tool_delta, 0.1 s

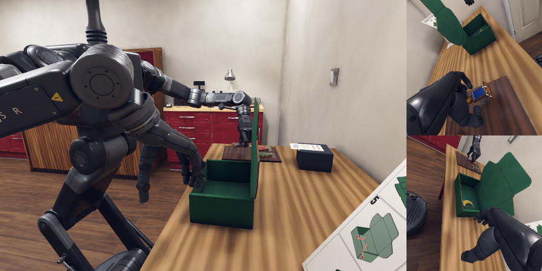R -70 192 359, -4 100 -4, 72 6 69, 84, tips 15 -3 124, 21 96 126, 4 97 125, -13 96 122, -27 94 107. L 172 288 892, 0 100 0, -5 0 100, 28, tips 16 -17 107, 16 -77 107, 6 -43 64, -10 -41 58, -21 -40 52. Base. Camera 1189, 0 25 97, 100 2 0

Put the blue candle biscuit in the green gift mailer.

R500500500500500500499t500500500m500499501r500500500l499503498 L500500490500500500485t500496499i501505499m500499499r499499499l500500500 B500500500
